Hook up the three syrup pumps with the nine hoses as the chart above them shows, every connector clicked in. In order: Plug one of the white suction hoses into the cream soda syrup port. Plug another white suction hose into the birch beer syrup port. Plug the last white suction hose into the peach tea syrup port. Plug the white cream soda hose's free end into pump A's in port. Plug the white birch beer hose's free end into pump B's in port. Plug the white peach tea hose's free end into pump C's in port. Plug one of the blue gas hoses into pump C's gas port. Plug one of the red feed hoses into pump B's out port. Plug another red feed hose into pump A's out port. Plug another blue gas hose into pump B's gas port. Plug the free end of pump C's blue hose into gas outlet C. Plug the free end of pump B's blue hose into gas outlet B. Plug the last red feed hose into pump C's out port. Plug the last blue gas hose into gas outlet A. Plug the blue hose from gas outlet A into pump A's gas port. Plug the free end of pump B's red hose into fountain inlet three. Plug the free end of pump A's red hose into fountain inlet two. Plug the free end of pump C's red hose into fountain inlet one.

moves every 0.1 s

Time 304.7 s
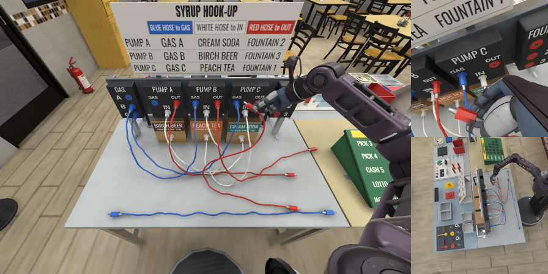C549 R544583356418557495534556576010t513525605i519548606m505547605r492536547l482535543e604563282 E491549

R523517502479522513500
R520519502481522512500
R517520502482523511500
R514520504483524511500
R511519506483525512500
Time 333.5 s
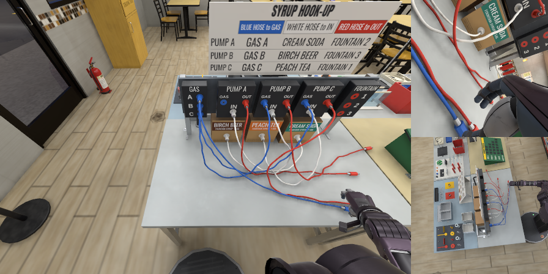C549 R634651298541591510514483597043t512512604i520567605m506567605r492533555l482533550e593598210 E491549

hold
hold
hold
Re491510501
Re482520503
Re477526506
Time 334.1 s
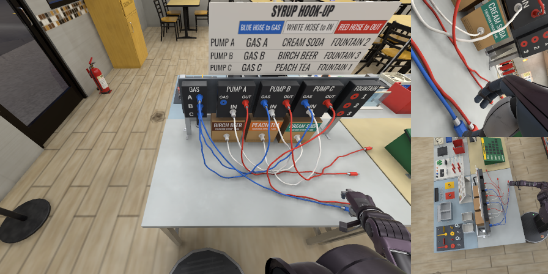C549 R634651298540591510514483597043t512512604i520567605m506567605r492533555l482533550e590602210 E491549

Re476526508
Re475526511
Re481519510
hold
hold
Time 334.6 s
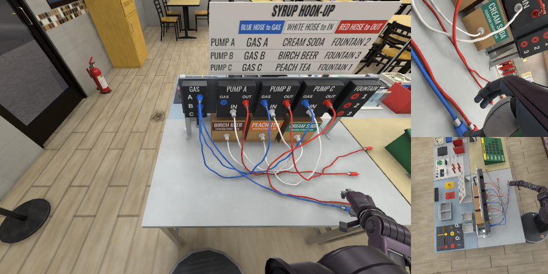C549 R634651298540591510514483597043t512512604i520567605m506567605r492533555l482533550e580612214 E491549

hold
R503508500500505499500t500505500i500495500m500495500
R506516500500508499500
R507520501500508499500i500495500m500495500
R507518502500506499500t500504500i500496500m500495500
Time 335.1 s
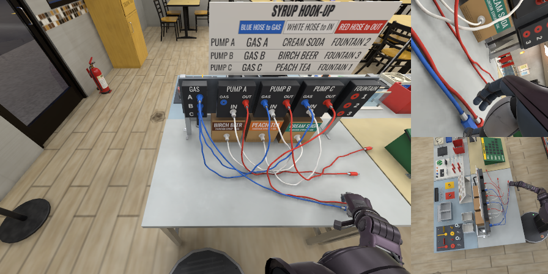C549 R637656298542591507522482596034t512516604i520563605m506562605r492533555l482533550e577615218 E491549

R505516501500504499500i500496500m500495500
R504512500t500503500i500496500m500495500
R502506500t500504500i500496500m500495500
R500502501i500496500m500495500
Rt501504500i500496500m500495500
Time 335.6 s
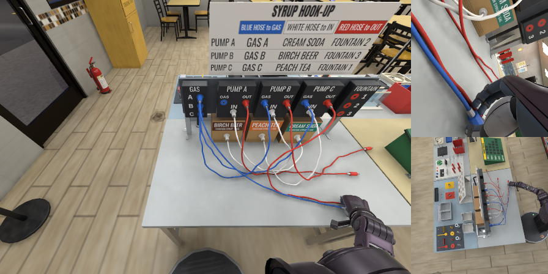C549 R639661298543590506525482595021t512521604i520557605m506553605r492533555l482533550e576617220 E491549

R499502500t501504500i500495500m500495500
Rt500504500i500495500m500495500
Rt500504500i500494500m500495500
Rt500499500i500497499m500499499
Rt501507498i499494498m499495497
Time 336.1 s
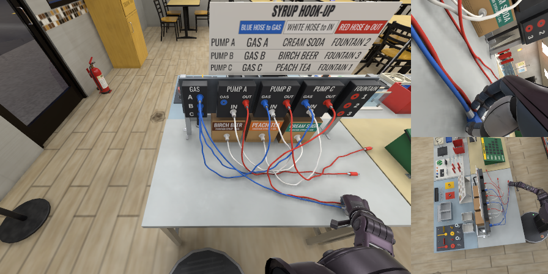C549 R639660299543590506525481595016t513523605i520555606m506550606r492533555l482533550e576617221 E491549

Rt501515496i499491497m499491496r500500498l500500498
Rt502520494i499488497m499489496
Rt501517494r500500497
Ri499493498l500500498
Ri499493498r500500498
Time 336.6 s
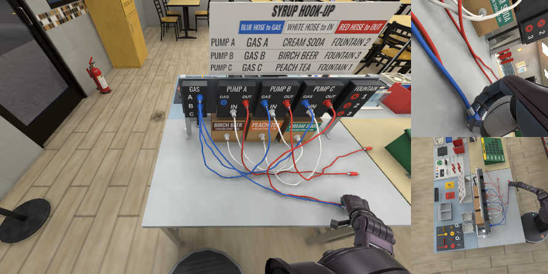C549 R639660299543590506525481595010t514528604i520551605m505550606r492533552l482533547e576617221 E491549

Rt501515495r500500498l501500498
Rr500500498l501501498
hold
Rt501516494i499492497m499488494r500500498l500500498
R499501499499500501500
R499489499500499502500
R499473499501498502500m500488495r500501499l500501499
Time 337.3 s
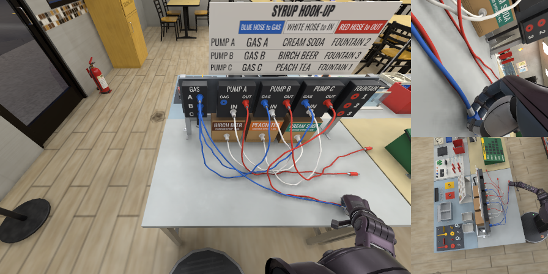C549 R639659298542591506525482595009t514528604i520550605m504550606r492533549l482534544e577616220 E491549

R499455502504494504500
R499444504508489508500
R498438509510485510500e537463484
R497435514511484510500r499501499e534464492
R496434517511484509500e530469499
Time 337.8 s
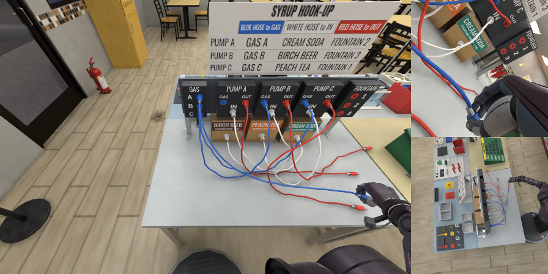C549 R638633302528593525510472595009t514527604i520550605m505549606r492534548l482535543e591602212 E491549

R495434518512484508500
R495434518512483507500
R495435519512483507500
R494437519511484506500
R490438520511484505500
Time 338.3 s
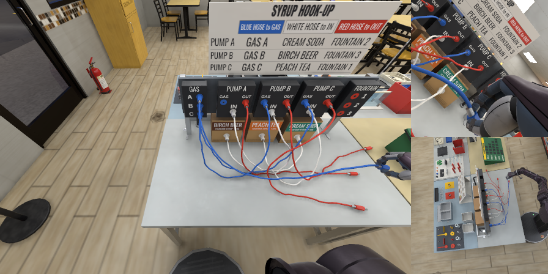C549 R635599311506588548488453588009t514527604i520550605m505549606r491535547l482535543e602591218 E491549

R478446522512483504500
R465456524513482503500
R452473525512482502500
R443486524510483501500e497509514
R438496524509485501500e495511512
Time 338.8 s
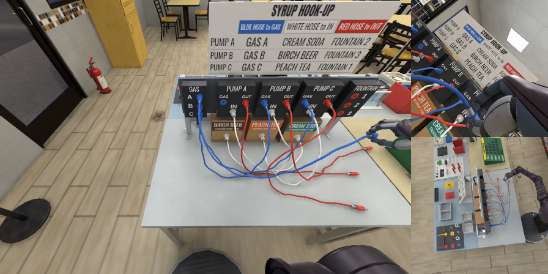C549 R619581322487578562468438572009t514527604i520550605m505549606r491535547l482535543e605591228 E491549

R437499523509485500500e495511513
R437501522508485500500
R436501522508485499500
R436501523507485498500
R436501523506485497500
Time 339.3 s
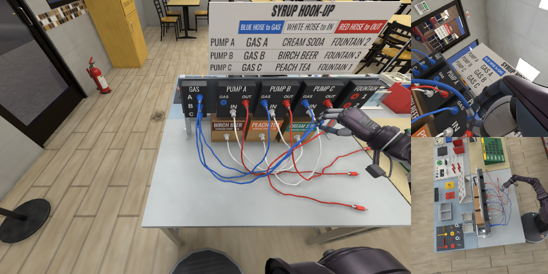C549 R588580334471568567451429551009t514527604i520549605m505549606r491535547l482535543e603595237 E491549

R437501523506485497500e502496530
R436501523506485496500e502494535
R436501523505485496500
R436501524504485495500
R437503524503484495500
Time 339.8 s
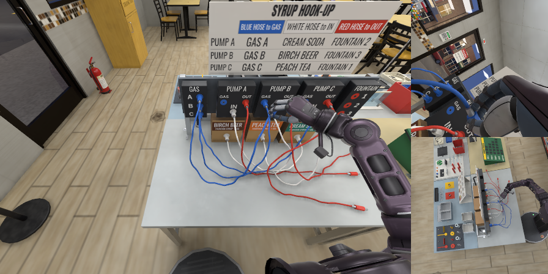C549 R553580347457565563434430528009t514527604i520549605m505549606r491535547l482535543e604592255 E491549

R437507524502483494500
R440517524501483493500
R445527525500483493500
R456534529499482493500
R469535532499483493500
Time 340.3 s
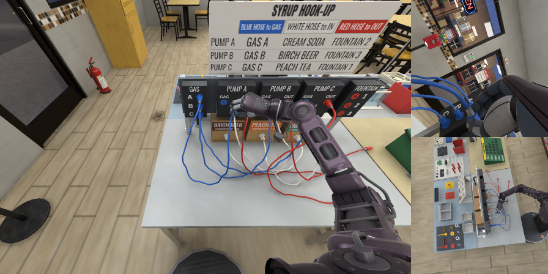C549 R526590359448570549422438505009t514527604i520549605m505549606r491535547l482535543e589596281 E491549

R482525533499488494500
R492512531499493496500
R498502520
R499500508
hold
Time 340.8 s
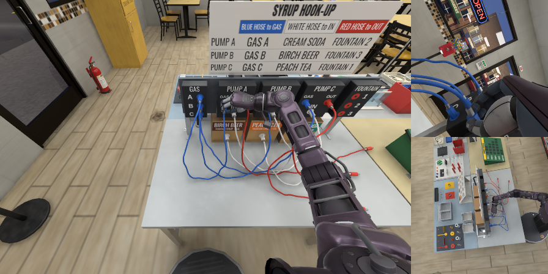C549 R521597371446573541419442496009t514527604i520549605m505549606r491535547l482535543e577593294 E491549

hold
hold
hold
R499499498
R499499497
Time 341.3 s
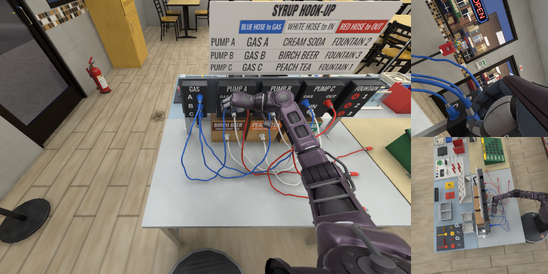C549 R521597371446573541418442496009t514527604i520549605m505549606r491535547l482535543e577593294 E491549

hold
hold
hold
hold
hold
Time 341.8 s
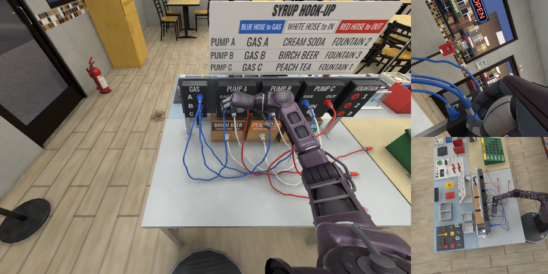C549 R521597371446573541418442496009t514527604i520549605m505549606r491535547l482535543e577593294 E491549

hold
hold
R501498503501492500500
R502497507503485500500e489479521
R501497508503487500500e492477520
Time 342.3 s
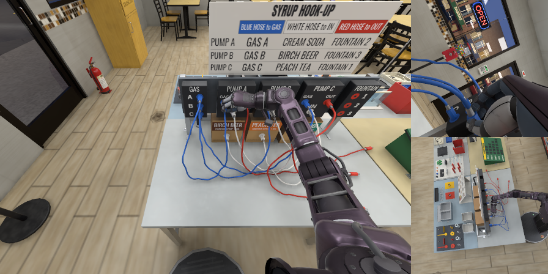C549 R522597372442573537419442487009t514527604i520549605m505549606r491535547l482535543e575590298 E491549

R500498506e498485510
R500499504e499492505
R499499504e498493505
R499499506e497492506
R499499507e496493506
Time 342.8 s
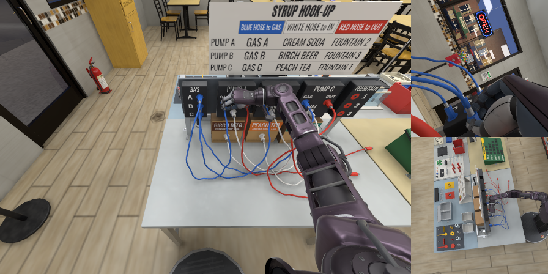C549 R522597375440572535420443482009t514527604i520550605m505549606r491535547l482535543e573584302 E491549

Re497495504
hold
R499501503
hold
hold
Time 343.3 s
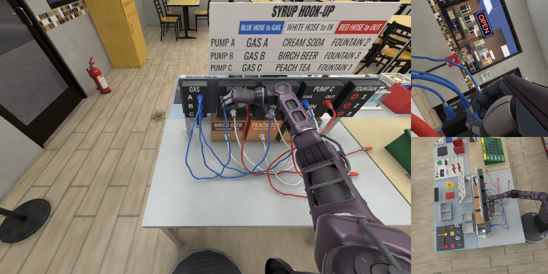C549 R522596377440572535420443482009t515528604i520550605m505549606r491535547l482535543e573583303 E491549

hold
hold
R500501504502501500500t499520493i498491497m499487494r500501500
R500502505503501500500t500528487i497486495m499483491
R500502506503500500500t501529486i497486494m499482490
R501502507502499499500i497484494
